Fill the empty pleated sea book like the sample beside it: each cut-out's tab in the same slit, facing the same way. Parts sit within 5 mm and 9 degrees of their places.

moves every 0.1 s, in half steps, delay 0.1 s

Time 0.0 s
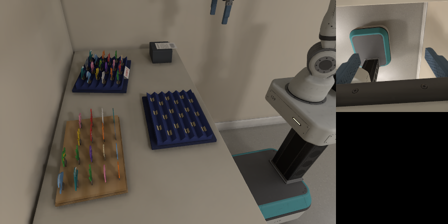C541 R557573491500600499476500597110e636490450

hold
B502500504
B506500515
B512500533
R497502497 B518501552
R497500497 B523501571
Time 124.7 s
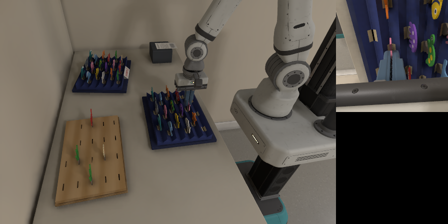C541 R527632417500600500402500481002e573493416

hold
hold
R500500500500500500514
hold
hold
hold
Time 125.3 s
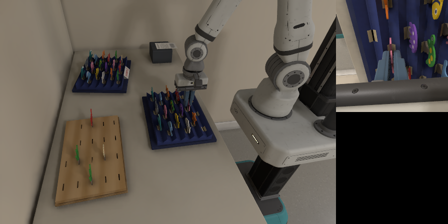C541 R527632417500600500402500481010e572493416

hold
hold
R500488500
R500470500
R495450497
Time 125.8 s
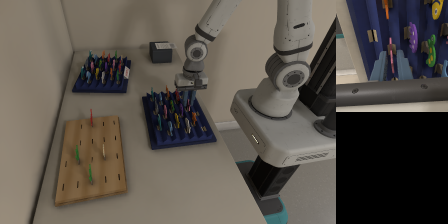C541 R526631417500600500402500481016e573493416

R488434492
R467434475
R440452456
R418476441
R410494434
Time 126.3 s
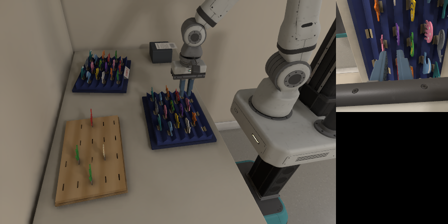C541 R520617413500600500402500481016e582490414

R410502434
R411506433
R409508433500498500500
R410508432
R411508433
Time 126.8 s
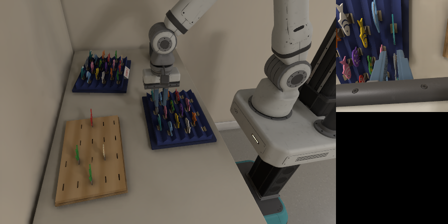C541 R497617396501600500402501480016e564497407

R410506434498498501500
R410506434
R410506434
R413508435500498503500
R411508433
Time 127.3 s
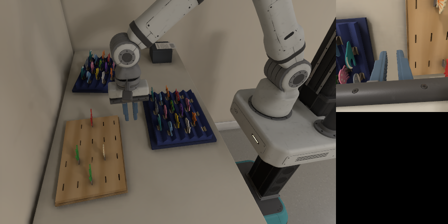C541 R474619379501600500402501479016e547508398

R411508433
R410506434500498500500
R411506436
R412506437
R425506443
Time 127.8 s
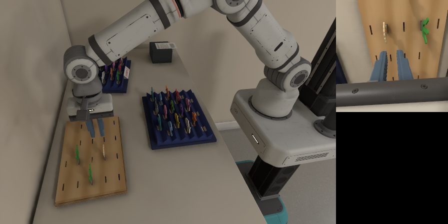C541 R451620362501600501403501477016e531526389

R443504459
R466502474
R485500489
hold
hold
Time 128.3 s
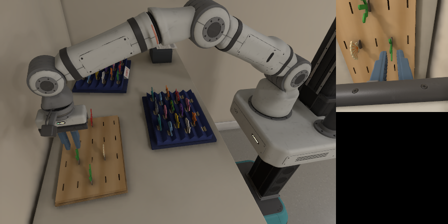C541 R438622352501600501403501477016e522542383

hold
hold
R501512502
R501524502
R501540502
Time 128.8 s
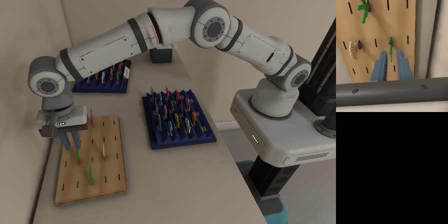C541 R438623352500600500403500477016e522542383

R500544500
R500540500
R501528502
R501514502498500501500
hold
